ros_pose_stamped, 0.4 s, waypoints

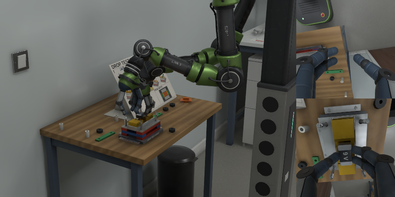R 433 188 109, -2 0 -100, -100 -1 2, 21, tips 0 -19 145, 12 19 146, -12 18 146. L 344 403 210, 0 -1 -100, 25 97 0, 30, tips 0 24 145, 12 -23 146, -12 -23 146. Base. Camera -606 1761 848, 51 -79 -34, -84 -54 0
right_pose: {position: {x: 0.4330, y: 0.1877, z: 0.1092}, orientation: {x: 0.711, y: -0.703, z: -0.004, w: 0.007}}
right_gripper: {position: 0.0208}
right_thumb: {thumb_x: 0.0000, thumb_y: -0.0194, thumb_z: 0.1446}
right_index: {index_x: 0.0115, index_y: 0.0187, index_z: 0.1458}
right_middle: {middle_x: -0.0115, middle_y: 0.0183, middle_z: 0.1460}
left_pose: {position: {x: 0.3444, y: 0.4028, z: 0.2103}, orientation: {x: 0.128, y: 0.992, z: -0.003, w: 0.003}}
left_gripper: {position: 0.0301}
left_thumb: {thumb_x: 0.0000, thumb_y: 0.0241, thumb_z: 0.1454}
left_index: {index_x: 0.0115, index_y: -0.0228, index_z: 0.1461}
left_middle: {middle_x: -0.0115, middle_y: -0.0234, middle_z: 0.1464}
base: {forward: 0.0000, left: 0.0000, turn_left: 0.000}

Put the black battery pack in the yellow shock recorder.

right_pose: {position: {x: 0.4336, y: 0.1883, z: 0.0997}, orientation: {x: 0.710, y: -0.704, z: -0.003, w: 0.007}}
right_gripper: {position: 0.0058}
right_thumb: {thumb_x: 0.0000, thumb_y: -0.0073, thumb_z: 0.1406}
right_index: {index_x: 0.0115, index_y: 0.0097, index_z: 0.1428}
right_middle: {middle_x: -0.0115, middle_y: 0.0074, middle_z: 0.1420}
left_pose: {position: {x: 0.3443, y: 0.4030, z: 0.2102}, orientation: {x: 0.128, y: 0.992, z: -0.003, w: 0.003}}
left_gripper: {position: 0.0302}
left_thumb: {thumb_x: 0.0000, thumb_y: 0.0239, thumb_z: 0.1453}
left_index: {index_x: 0.0115, index_y: -0.0229, index_z: 0.1461}
